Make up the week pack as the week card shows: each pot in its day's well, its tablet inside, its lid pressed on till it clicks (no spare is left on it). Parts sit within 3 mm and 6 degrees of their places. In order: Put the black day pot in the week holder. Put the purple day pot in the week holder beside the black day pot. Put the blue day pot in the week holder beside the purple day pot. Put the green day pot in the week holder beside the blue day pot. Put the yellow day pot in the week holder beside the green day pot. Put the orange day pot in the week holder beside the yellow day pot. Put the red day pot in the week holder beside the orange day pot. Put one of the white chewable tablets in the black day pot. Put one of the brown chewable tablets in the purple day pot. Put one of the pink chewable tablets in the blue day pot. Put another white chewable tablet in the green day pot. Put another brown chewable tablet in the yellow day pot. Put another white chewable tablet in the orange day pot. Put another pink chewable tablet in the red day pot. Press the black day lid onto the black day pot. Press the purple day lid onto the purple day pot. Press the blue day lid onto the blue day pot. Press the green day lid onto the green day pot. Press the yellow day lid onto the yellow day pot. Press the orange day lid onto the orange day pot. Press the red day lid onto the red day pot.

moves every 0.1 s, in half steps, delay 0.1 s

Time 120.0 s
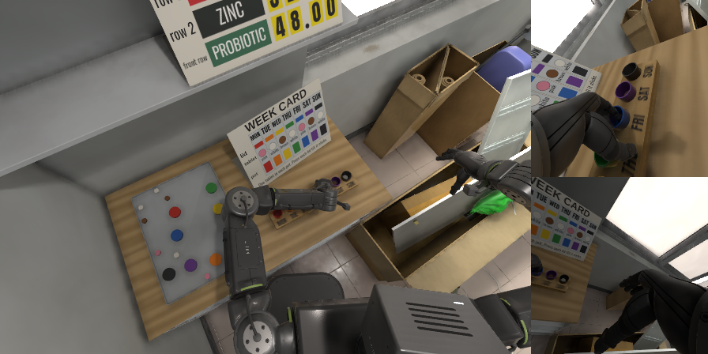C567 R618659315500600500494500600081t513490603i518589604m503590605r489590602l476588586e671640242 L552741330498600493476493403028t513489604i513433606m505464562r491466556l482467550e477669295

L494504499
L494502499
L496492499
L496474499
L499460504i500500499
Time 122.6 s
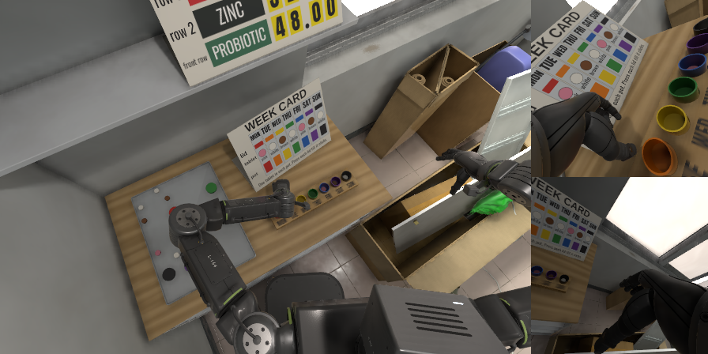C567 R618659315500600500494500600081t513490603i518589604m503590605r489590602l476588586e671640242 L509734328500600500503500400029t513489604i513432605m505464562r491466556l482467550e445663281

L358500475500476502500e419486414
L358500477500476502500
L359500479498476500500
L359500481498474500500
L359498481500474500500
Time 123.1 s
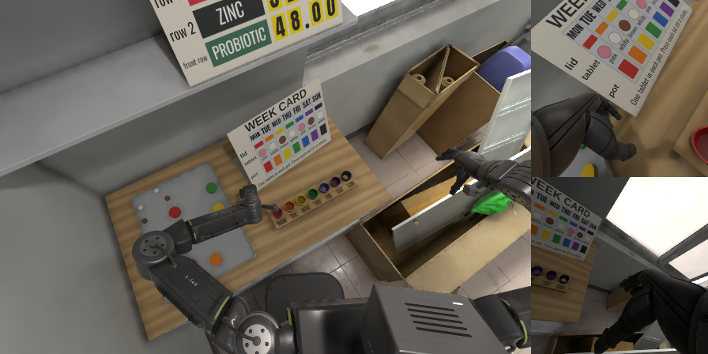C567 R618659315500600500494500600081t513490603i518589604m503590605r489590602l476588586e671640242 L480734324500600500521500402029t513489604i513432605m505464562r491466556l482467550e428660262

L359498483500474502500e459490416
L360498485500476502500e466488421
L360500485500476502500e474488427
L360500487500476500500
L360498487500474500500
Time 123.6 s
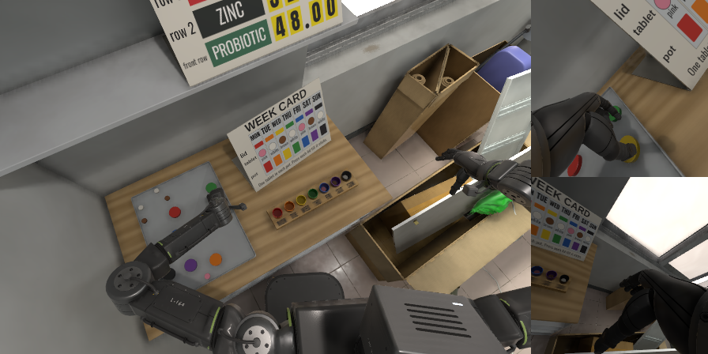C567 R618659315500600500494500600081t513490603i518589604m503590605r489590602l476588586e671640242 L450734321500600500538500408029t513489604i513432605m505464562r491466556l482467550e419658244

L360498489500474500500
L361498491500476502500
L359500491500476502500
L359500493500476502500
L359498493500474502500
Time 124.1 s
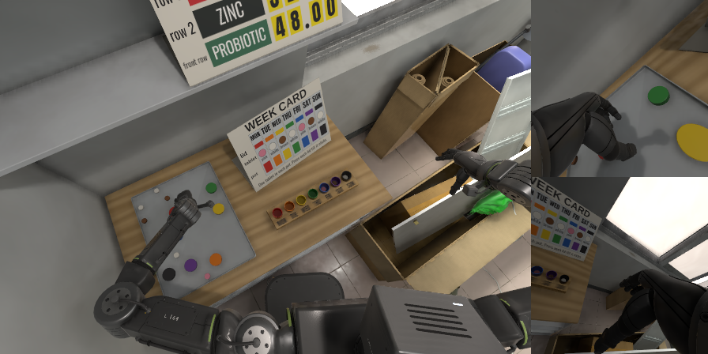C567 R618659315500600500494500600081t513490603i518589604m503590605r489590602l476588586e671640242 L421734319501600500554499416029t513489604i513432605m505464562r491466556l482467550e416658233

L359496495500474502500
L360500497500474502500
L360510499500476502500
L360524501500476502500e509506551
L360534501500476502500
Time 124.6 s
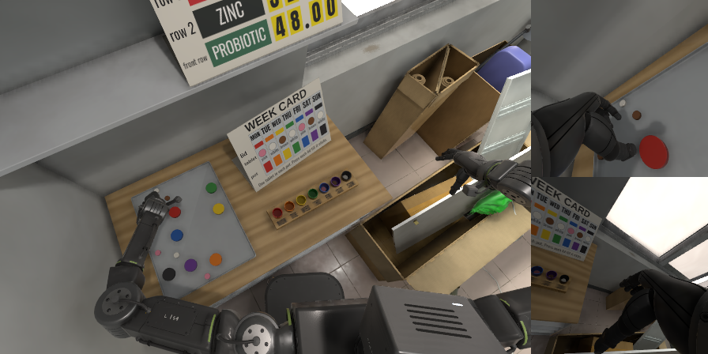C567 R618659315500600500494500600081t513490603i518589604m503590605r489590602l476588586e671640242 L391735318501600499568499427029t513489604i513432605m505464562r491466556l482467550e416658233

L363536505502476502500
L383534504503478504500
L410532505503482504500
L446524503
hold
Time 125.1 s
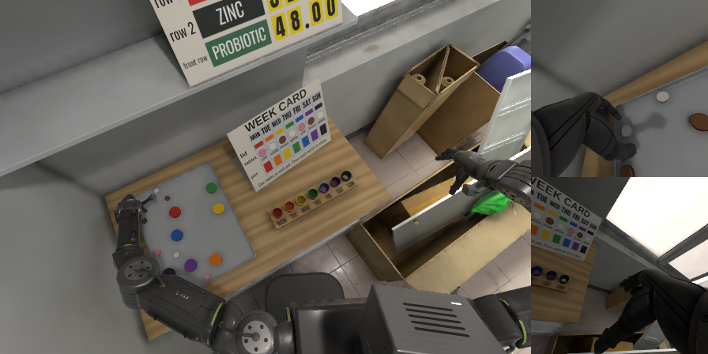C567 R618659315500600500494500600081t513490603i518589604m503590605r489590602l476588586e671640242 L366743319501600500578499438029t513489604i513432605m505464562r491466556l482467550e420664247

hold
hold
hold
hold
hold
hold
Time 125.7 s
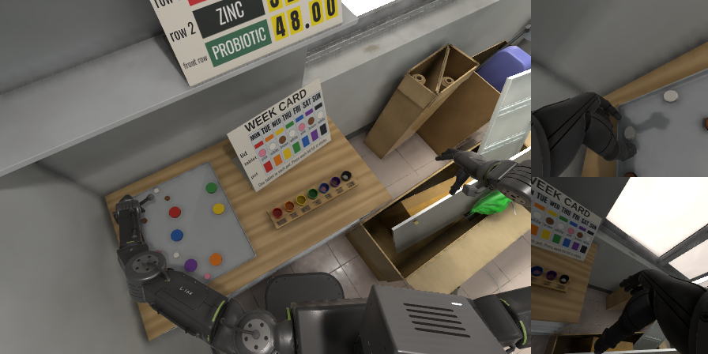C567 R618659315500600500494500600081t513490603i518589604m503590605r489590602l476588586e671640242 L364744319500600500579500439029t513489604i513432605m505464562r491466556l482467550e422667251

L504498499
hold
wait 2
L502510498t500497500i500503500
L502522498t500491500i500509500
L502522500t500488500i500512500
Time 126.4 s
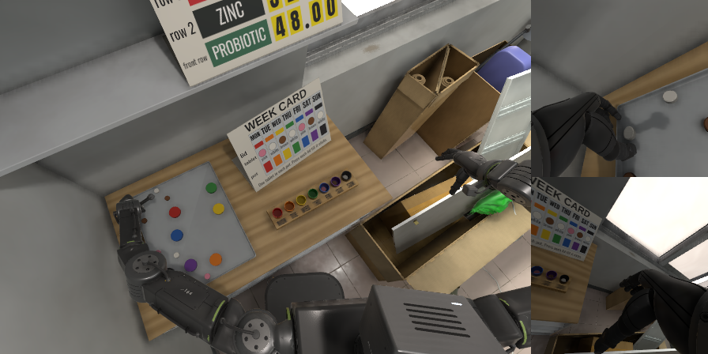C567 R618659315500600500494500600081t513490603i518589604m503590605r489590602l476588586e671640242 L364745319500600500579500439028t513489604i513432605m505464562r491466556l482467550e422667251

L502516498t500489500i500511500
Lt500499500i500501500
L502502498t500495499i500505499m500500499r500500499
Lt500497500i500503500m500499500
hold
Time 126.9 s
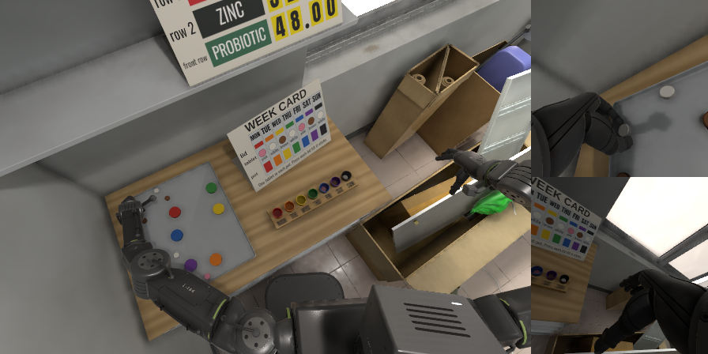C567 R618659315500600500494500600081t513490603i518589604m503590605r489590602l476588586e671640242 L365748319500600500579500439012t513478604i513443605m505464562r491466556l482467550e424669253

Lt500501500i500499500
Lt500496499i500504499m500500499
L500494498t501491497i501508497m500500497r500500498l501500498
L504484499t501489497i502510497
L522462498500504500500t501489497i502510497m500500497r500500497
L548442496500508500500m500500497l501500498
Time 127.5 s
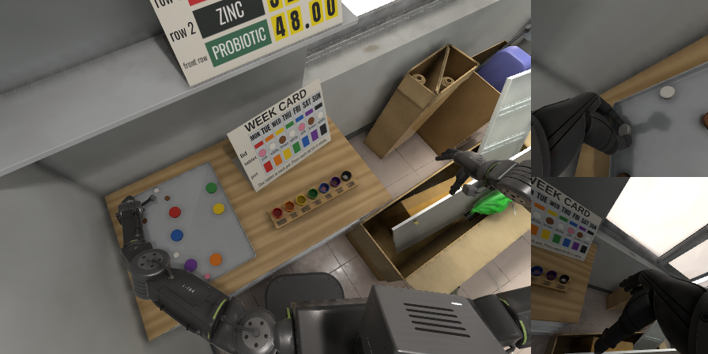C567 R618659315500600500494500600081t513490603i518589604m503590605r489590602l476588586e671640242 L364747320500600500579500439008t513475604i513446604m505463560r491466554l482467548e423669252

L578430493500514500500r500500498
L604434492500520500500m500500497r500500498l500500498
L627452493500524500500
L641474494500526500500m500500498r500500498l500500498
L648490497500528498500m500500498r500499498
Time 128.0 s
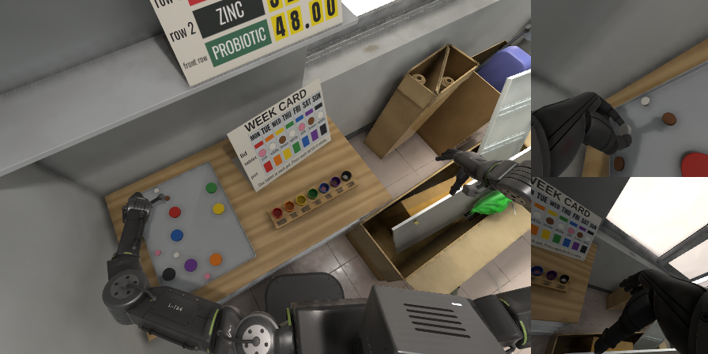C567 R618659315500600500494500600081t513490603i518589604m503590605r489590602l476588586e671640242 L380736319499600500573500431008t513475604i514446605m505463556r492466551l482467546e417659238

L650496499502528498500
L650498499500528498500m500500498r500499498l500499499e496494489
L650498497500528498500e498492500
L650498499500528498500
L650498501500528498500
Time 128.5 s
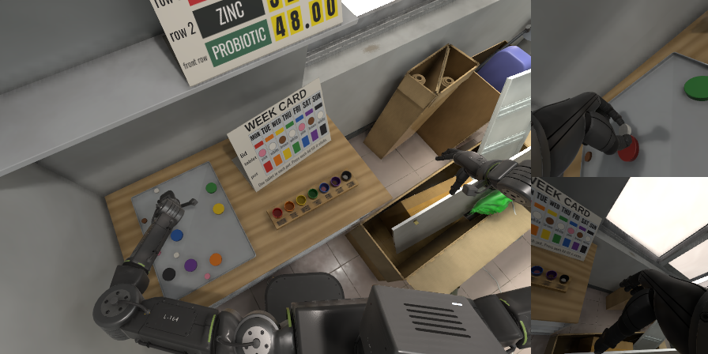C567 R618659315500600500494500600081t513490603i518589604m503590605r489590602l476588586e671639242 L411735319499600500558501419008t513475604i514446605m505463553r492466548l482466544e416657232

L650500501500528498500
L649500503500528498500
L649500503500528498500
L649500505500528498500e517498566
L649498505500528498500
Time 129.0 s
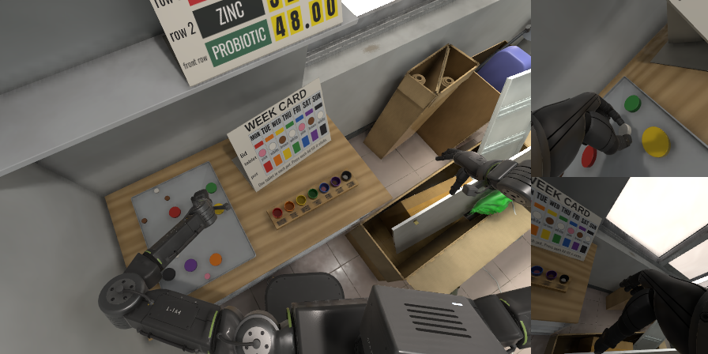C567 R618659315500600500494500600081t513490603i518589604m503590605r489590602l476588586e671640242 L441735320499600500541501409008t513475604i514446605m505463553r492465548l482466544e417658239

L647498508500528498500
L647498508500528498500
L646500510500528500500
L646498510500528500500e553506595
L646498512500528500500e563508597
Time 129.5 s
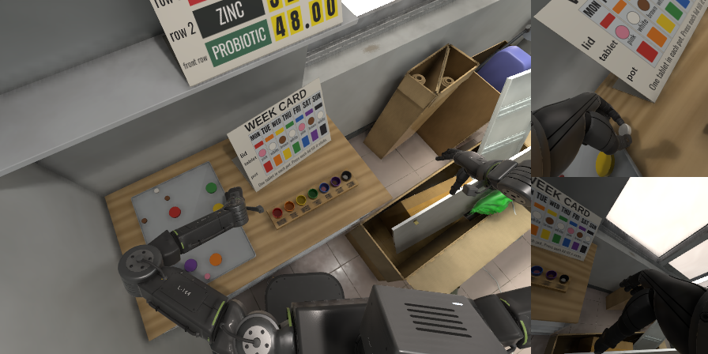C567 R618659315500600500494500600081t513490603i518589604m503590605r489590602l476588586e671640242 L472735322500600500522500402008t513475604i514446605m505463553r492465548l482466544e424659256

L646498512500528498500e571506595
L646498512500528498500e578508592
L646498514500528498500e584508587
L645498516500528498500e595512583
L645498516500528500500e598510577
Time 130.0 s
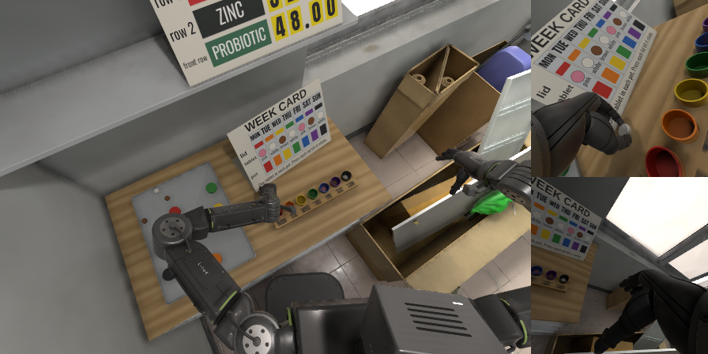C567 R618659315500600500494500600081t513490603i518589604m503590605r489590602l476588586e671640242 L503735325500600500502500400008t513475604i514446605m505463553r492465548l482466544e439660275

L643500516502528500500e601512568
L635498516502526498500e599508558
L622500516502524498500
L597502512500518498500
L571506510502514498500
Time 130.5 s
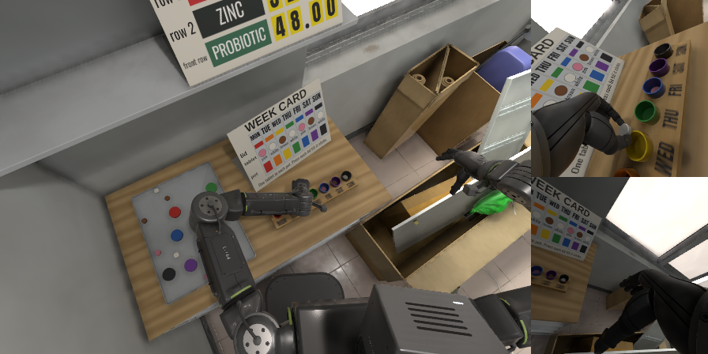C567 R618659315500600500494500600081t513490603i518589604m503590605r489590602l476588586e671640242 L532735329499600500482499402008t513475604i514446605m505463553r492465548l482466544e459662290

L539506505t502489497r500499499l500499499
hold
hold
L500498498500500500500
hold
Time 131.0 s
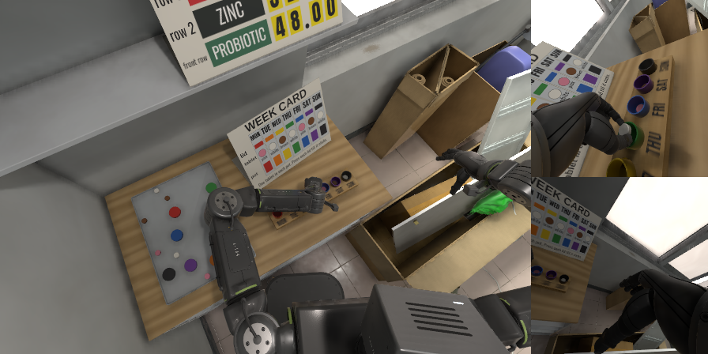C567 R618659315500600500494500600081t513490603i518589604m503590605r489590602l476588586e671640242 L542736331500600500476500403008t514475604i514446605m505463553r492465547l482465543e466664292

hold
hold
L493502497
L491504497
hold
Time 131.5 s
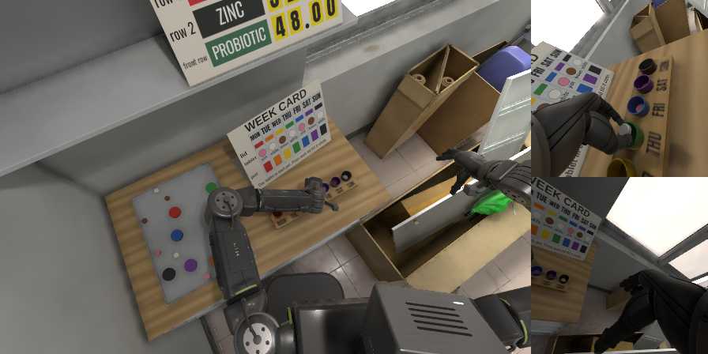C567 R618659315500600500494500600081t513490603i518589604m503590605r489590602l476588586e671640242 L541736331500600500477500403008t514475604i514446605m505463553r492465547l482465543e467664292

hold
hold
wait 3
L495498497
hold
hold
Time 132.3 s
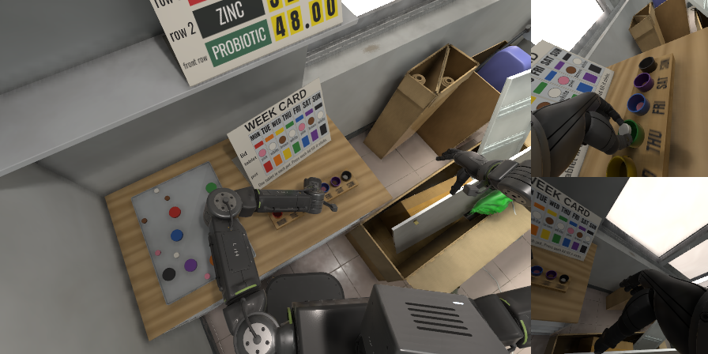C567 R618659315500600500494500600081t513490603i518589604m503590605r489590602l476588586e671640242 L541736331500600500477500403008t514475604i514446605m505463553r492465547l482465543e466664292

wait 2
L498500498t500495499i500505499
L498502498t499500500i500501500
Lt500501500i500499500
Lt500502500i500499500
Lt500502500i500498500
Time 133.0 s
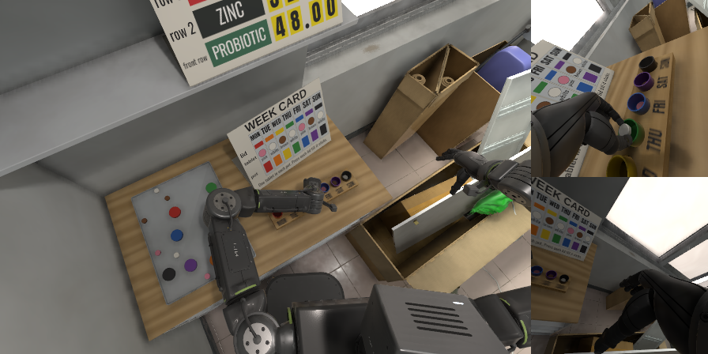C567 R618659315500600500494500600081t513490603i518589604m503590605r489590602l476588586e671640242 L541737331500600500477500403010t513476604i513445605m505463553r492465547l482465543e466665292

Lt500503500i500497500
Lt500509500i500491500m500501503r500500502l500501503
Lt500510500i500490500m500500505r500501503
Lt500509500m500500506r500502506l501502505
Lt499505500i499496500m500500505r500501505l500500503
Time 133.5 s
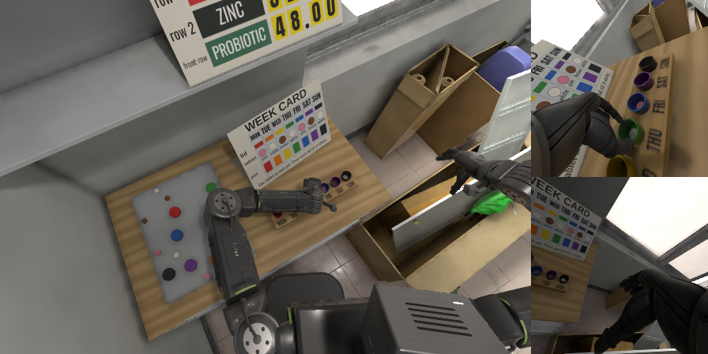C567 R618659315500600500494500600081t513490603i518589604m503590605r489590602l476588586e671640242 L541737331500600500477500403021t513484604i513437605m505463556r492465549l481466545e466665292

Lm500500504l500500503
L498496488496500501500m500500503r500500503
L496490474488500502500i500499500
L494488465487500504500l501501502
L492490463
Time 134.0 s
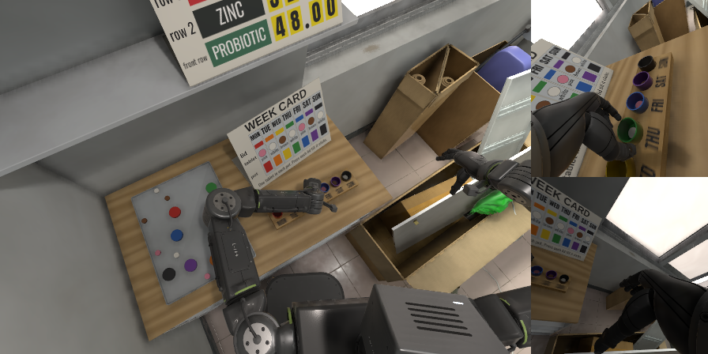C567 R618659315500600500494500600081t513490603i518589604m503590605r489590602l476588586e671640242 L540736329500600497477497403028t513489604i512433605m505463562r492466555l481466549e465664292

L493508469e496498499
L495532481e504514499
L496542490
L499536496
L500520498
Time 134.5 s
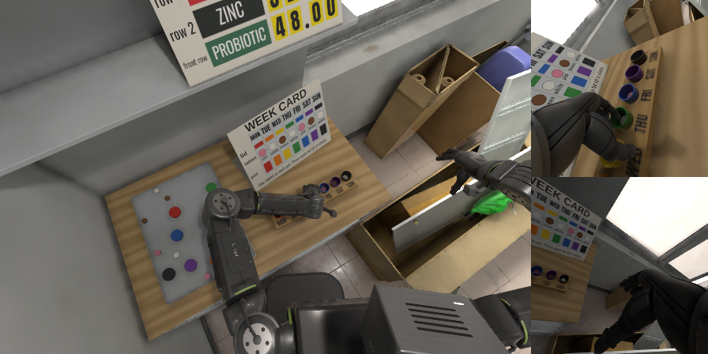C567 R618659315500600500494500600081t513490603i518589604m503590605r489590602l476588586e671640242 L539739324498600493477493403029t512489604i513432605m505463562r492466555l482467550e465665292

L502510500
hold
L502502500
L500492500
L500472500i500499501
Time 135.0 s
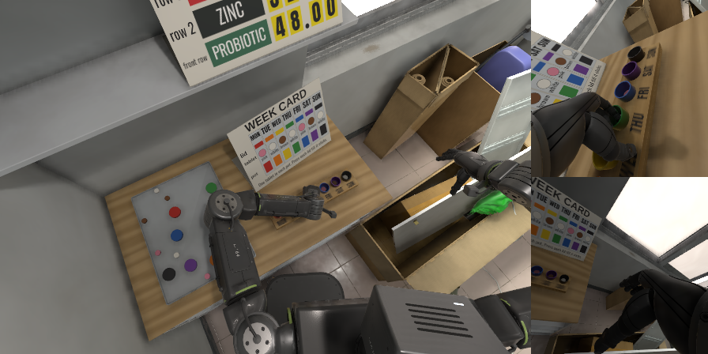C567 R618659315500600500494500600081t513490603i518589604m503590605r489590602l476588586e671640242 L540742324498600494477493403028t512489604i512433605m505463562r492466555l482467550e466667292

L499458504
L500456512
L504464524504500497500i500501500
L506476534511500496500
L505486532513500496500e507494503
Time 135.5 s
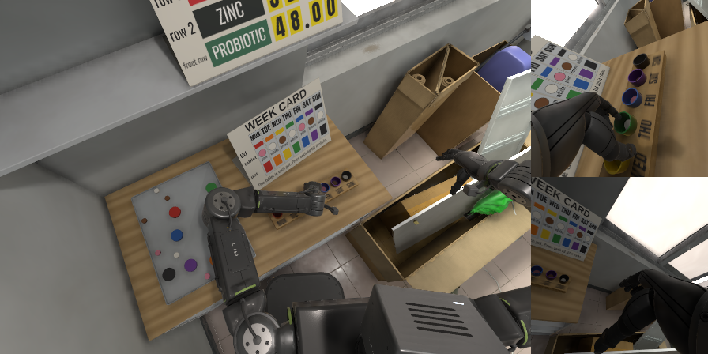C567 R618659315500600500494500600081t513490603i518589604m503590605r489590602l476588586e671640242 L540736326498600494477494403029t512489604i512432606m505463562r492466555l482467550e465663292

hold
hold
L498498500
hold
hold
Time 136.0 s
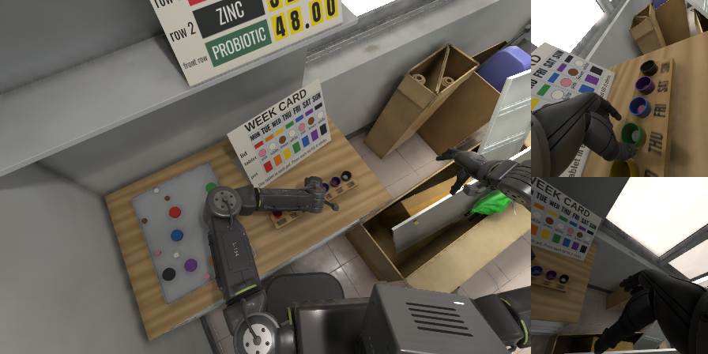C567 R618659315500600500494500600081t513490603i518589604m503590605r489590602l476588586e671640242 L541734330500600500477500403029t512489604i512433606m505463562r492466555l482467550e466662293

L477494496500496500500
L454490490500492500500
L420490485502486500500
L395494481502480500500e421492463
L377498478500476500500e411490452
L364498478500474500500e405488441
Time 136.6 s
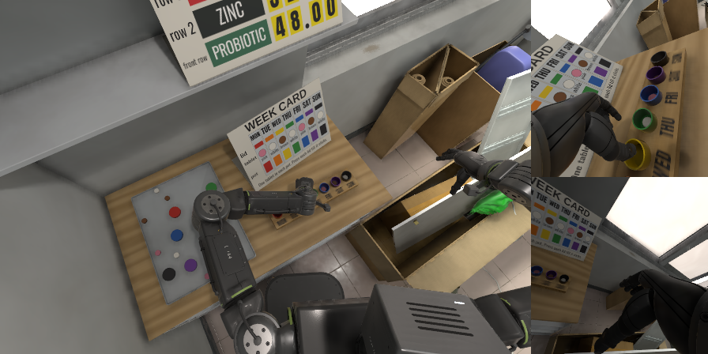C567 R618659315500600500494500600081t513490603i518589604m503590605r489590602l476588586e671640242 L531733329500600500483500401029t512489604i512433606m505463562r492466555l482467550e457661289

L359500479498472500500e403490431
L355500480498472500500e406492423
L353500482498472500500e413492417
L353500484500472500500e421492414
L352500489500472502500e428490413
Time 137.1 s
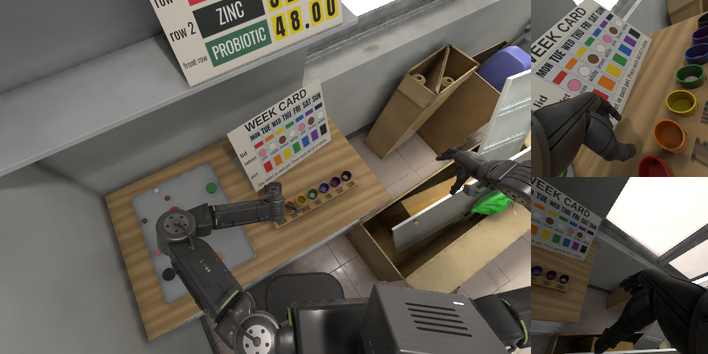C567 R618659315500600500494500600081t513490603i518589604m503590605r489590602l476588586e671640242 L502733325501600500503500400029t512489604i512433606m505463562r492466555l482467550e437659274

L354500490500472502500e437488413
L355498492500472502500
L355498492500472500500
L353498494500472500500
L354500498500472500500
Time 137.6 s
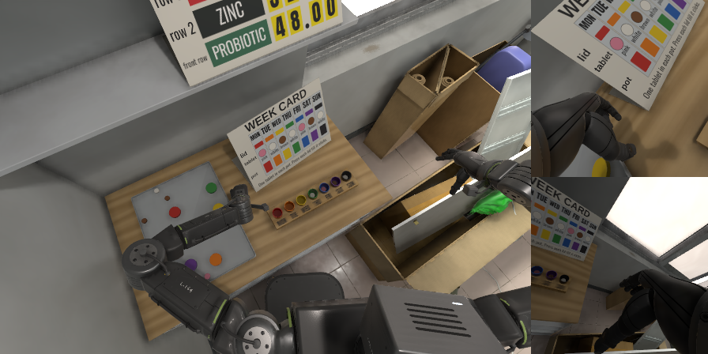C567 R618659315500600500494500600081t513490603i518589604m503590605r489590602l476588586e671640242 L471733323500600500523500403029t512489604i512433606m505463562r492466555l482467550e423657255

L354500500500472502500
L354500502500472502500e481492448
L355498504500472502500
L355498506500470500500
L355498508500470500500
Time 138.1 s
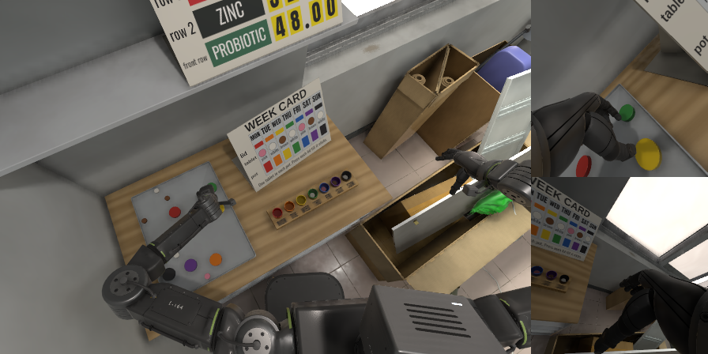C567 R618659315500600500494500600081t513490603i518589604m503590605r489590602l476588586e671640242 L441733324500600500542500409029t512489604i512433606m505463562r492466555l482467550e418657241

L354498511500472502500
L356498514500472502500
L359502516500472502500
L367520516500474502500
L379540516500476502500e517508550
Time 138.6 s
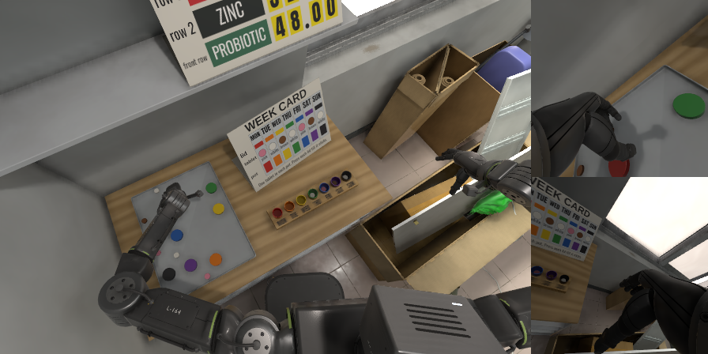C567 R618659315500600500494500600081t513490603i518589604m503590605r489590602l476588586e671640242 L410733327501600500559499420029t512489604i512433606m505463562r492466555l482467550e417657239

L403556514500480502500
L429558512502486502500
L459544507
L482524503501496504500
hold
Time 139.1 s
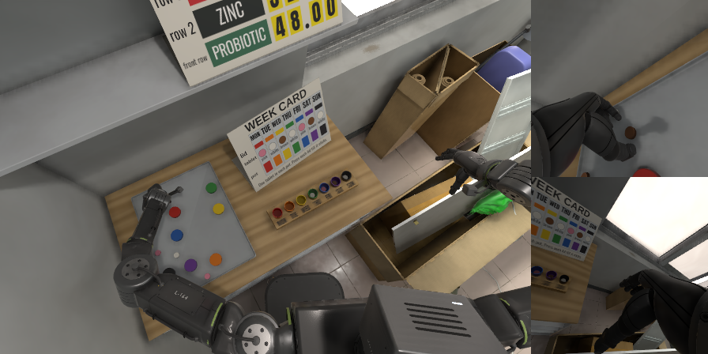C567 R618659315500600500494500600081t513490603i518589604m503590605r489590602l476588586e671640242 L391743329501600500569499428029t512489604i512433606m505463562r492466555l482467550e421660249

hold
hold
hold
hold
hold
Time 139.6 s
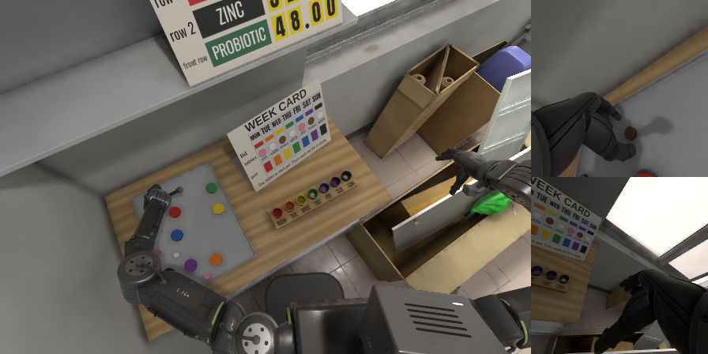C567 R618659315500600500494500600081t513490603i518589604m503590605r489590602l476588586e671639242 L390744330500600500570500429029t512489604i512433606m505463562r492466555l482467550e421661250

L504498497
hold
hold
L502498500
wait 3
L502512498t500494500i500506500
L502524498t500489500i500512500
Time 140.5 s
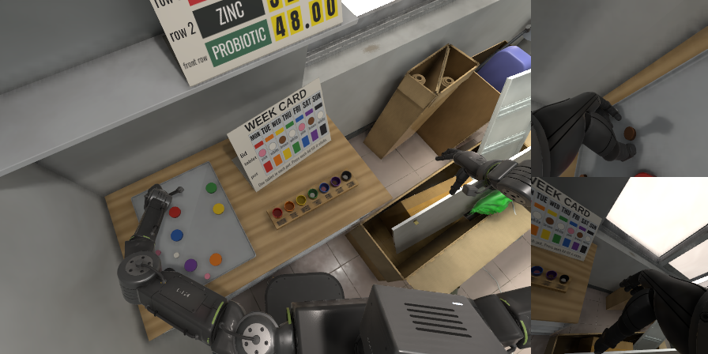C567 R618659315500600500494500600081t513490603i518589604m503590605r489590602l476588586e671639242 L390744330500600500570500428028t512489604i512433606m505463562r492466555l482467550e421661250

L502524498t500488500i500513500
L500518498t500489500i500507499
Lt500497500i500506499
Lt500497500
Li501505499
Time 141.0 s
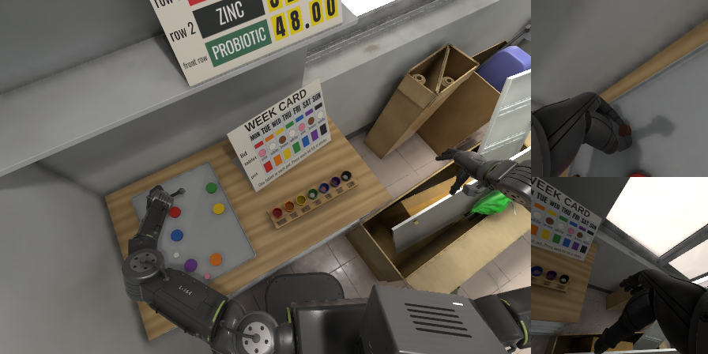C567 R618659315500600500494500600081t513490603i518589604m503590605r489590602l476588586e671639242 L390748330500600500570500428010t512476605i512445605m506463562r492466555l482467550e422663252

Lt501494498i502509498m500500498r500500498l500500498
Lt501490497i502513496m500500497
Lr500500497l501500498
L502496498t501488497m500500497l501500498
L506486497t501489497r500500498
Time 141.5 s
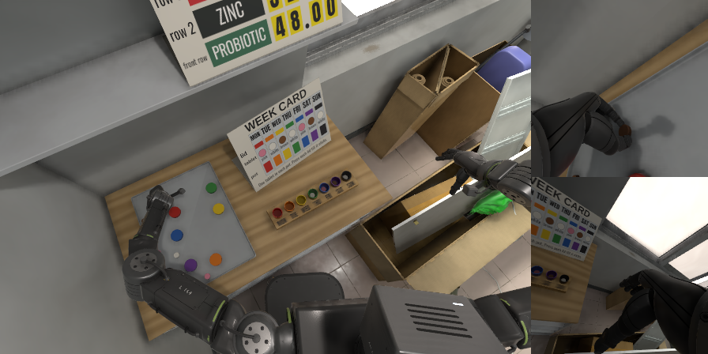C567 R618659315500600500494500600081t513490603i518589604m503590605r489590602l476588586e671639242 L390748330500600500570500428008t512476604i513447605m506463559r492466553l483467548e422663252

L521464494500504500500m500500497r500500498l500500498
L545440490500510500500
L575430485500516500500m500500497r500500498l500500498
L600432481500522498500
L622452479500526498500m500500498r500500498l500499498
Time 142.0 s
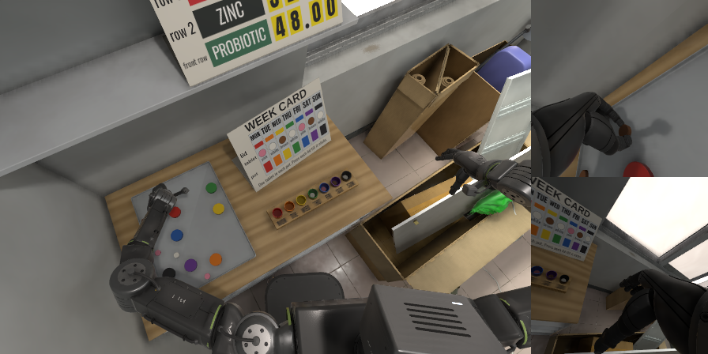C567 R618659315500600500494500600081t513490603i518589604m503590605r489590602l476588586e671639242 L398739328499600500566500425008t512476604i513447605m506463555r492467550l482467545e420659246

L636474479500528498500
L645490480500530498500m500499498r500499498e494492487
L647498481500530498500
L647498483500532498500
L647500483500532498500
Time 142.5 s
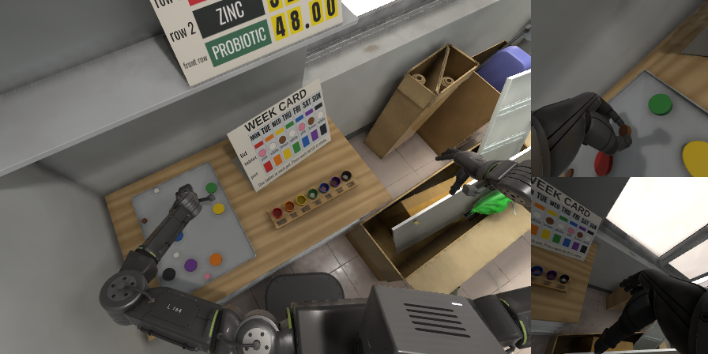C567 R618659315500600500494500600081t513490603i518589604m503590605r489590602l476588586e671640242 L426735325499600500549500413009t512476604i513447605m506462553r492466548l482466544e417657239

L648498485500532498500
L648500485500532498500t502488497r499499499l500499499
L648500489500530498500e520500557
L648500489500530500500e525502567
L647498491500530500500e533502576
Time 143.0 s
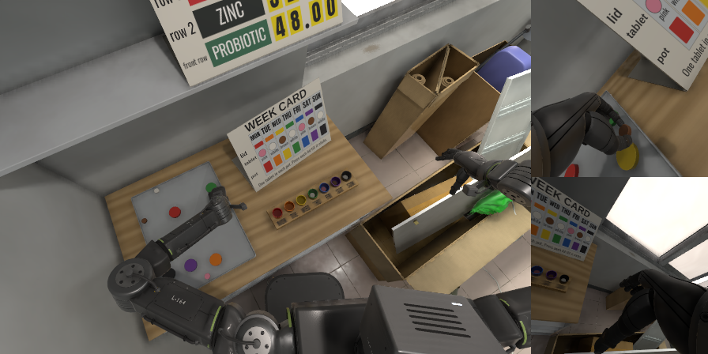C567 R618659315500600500494500600081t513490603i518589604m503590605r489590602l476588586e671640242 L457735323500600500529500404009t513476604i513447605m506462553r491465547l482465543e419658246

L647500493500532498500e537508577
L645498496500532498500e547506583
L646498498500532498500e555506588
L646498500500530498500
L646500500500530500500
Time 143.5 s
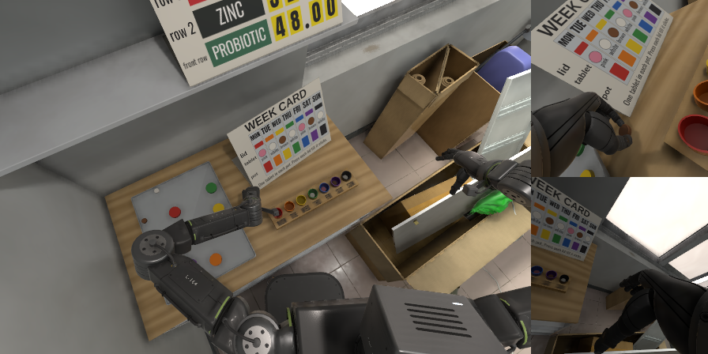C567 R618659315500600500494500600081t513490603i518589604m503590605r489590602l476588586e671640242 L488735322500600500506500400009t513476604i513447605m506462553r491465547l482465543e428659263

L646498502500530500500e577510586
L643498504500530500500e587512583
L635498506500528498500e585508573
L623500506500526498500e581508561
L598504504502522498500e571508547
